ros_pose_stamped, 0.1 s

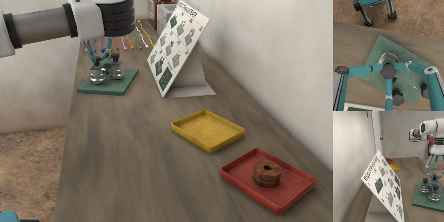R 523 23 112, 0 0 -100, 72 70 0, 25, tips 0 -19 198, 16 9 199, -16 10 199. Base. Camera 72 -1002 465, 53 71 -46, 80 -60 0
pose: {position: {x: 0.5232, y: 0.0231, z: 0.1123}, orientation: {x: 0.388, y: 0.922, z: -0.002, w: 0.000}}
gripper: {position: 0.0248}
thumb: {thumb_x: 0.0000, thumb_y: -0.0188, thumb_z: 0.1983}
index: {index_x: 0.0163, index_y: 0.0086, index_z: 0.1986}
middle: {middle_x: -0.0160, middle_y: 0.0104, middle_z: 0.1987}
base: {forward: 0.0000, left: 0.0000, turn_left: 0.000}

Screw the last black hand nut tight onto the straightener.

pose: {position: {x: 0.5241, y: 0.0231, z: 0.1132}, orientation: {x: 0.647, y: 0.762, z: 0.001, w: 0.002}}
gripper: {position: 0.0098}
thumb: {thumb_x: 0.0000, thumb_y: 0.0062, thumb_z: 0.1888}
index: {index_x: -0.0161, index_y: -0.0091, index_z: 0.1839}
middle: {middle_x: 0.0153, middle_y: -0.0095, middle_z: 0.1839}
base: {forward: 0.0001, left: 0.0000, turn_left: 0.000}
